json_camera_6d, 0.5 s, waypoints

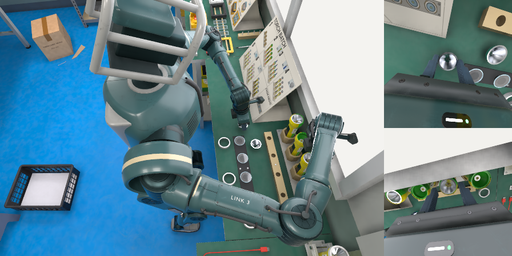R 423 93 855, 23 49 84, 6 86 -51, 51. L 236 -22 1135, 23 49 84, 6 86 -51, 45. Base. Camera 1007, -7 -51 -86
{"right": {"position": [0.423, 0.093, 0.855], "rotation": [0.971, -0.169, -0.168, 0.061, 0.857, -0.511], "gripper": 0.051}, "left": {"position": [0.236, -0.022, 1.135], "rotation": [0.971, -0.166, -0.174, 0.055, 0.858, -0.510], "gripper": 0.045}, "base": [0.000, 0.000, 0.000]}

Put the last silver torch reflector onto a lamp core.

{"right": {"position": [0.411, 0.095, 0.855], "rotation": [0.971, -0.169, -0.167, 0.061, 0.857, -0.511], "gripper": 0.059}, "left": {"position": [0.245, -0.033, 1.100], "rotation": [0.971, -0.166, -0.174, 0.055, 0.858, -0.510], "gripper": 0.042}, "base": [0.000, 0.000, 0.000]}
